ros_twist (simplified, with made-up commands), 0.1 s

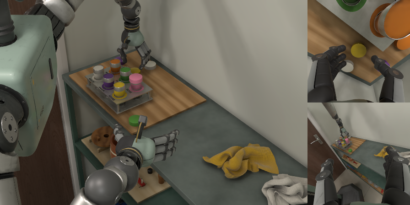R 386 -43 318, 15 94 -30, 97 -19 -13, 126, tips 0 -75 145, 23 74 147, 0 74 147, -23 74 147. L 277 733 69, 1 0 -100, -94 34 -1, 64, tips 0 41 145, 23 -40 147, 0 -40 147, -23 -40 146. Base. Camera 481 -1030 1122, -6 81 -58, 100 6 -2

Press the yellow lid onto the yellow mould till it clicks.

right_twist: {linear: {x: 0.000, y: 0.000, z: 0.000}, angular: {x: 0.00, y: 0.00, z: 0.00}}
right_gripper: {position: 0.126}
right_thumb: {thumb_x: 0.000, thumb_y: 0.000, thumb_z: 0.000}
right_index: {index_x: 0.000, index_y: 0.000, index_z: 0.000}
right_middle: {middle_x: 0.000, middle_y: 0.000, middle_z: 0.000}
right_ring: {ring_x: 0.000, ring_y: 0.000, ring_z: 0.000}
left_twist: {linear: {x: 0.000, y: 0.003, z: -0.095}, angular: {x: -0.02, y: 0.01, z: 0.09}}
left_gripper: {position: 0.064}
left_thumb: {thumb_x: 0.000, thumb_y: 0.000, thumb_z: 0.000}
left_index: {index_x: 0.000, index_y: 0.000, index_z: 0.000}
left_middle: {middle_x: 0.000, middle_y: 0.000, middle_z: 0.000}
left_ring: {ring_x: 0.000, ring_y: 0.000, ring_z: 0.000}
cmd_vel: {linear: {x: 0.000, y: 0.000}, angular: {z: 0.00}}
